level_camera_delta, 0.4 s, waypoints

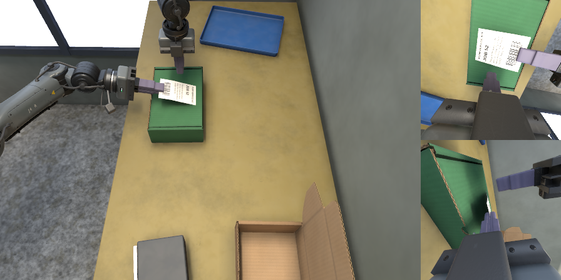R -151 687 589, 97 26 2, 26 -97 1, 0. L -91 663 650, 0 100 -7, -100 0 -2, 0. Base. Camera 800, 0 86 51, 100 0 0

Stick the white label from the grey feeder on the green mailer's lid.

R495521500500500500499 L523520447500500500500 B500500500
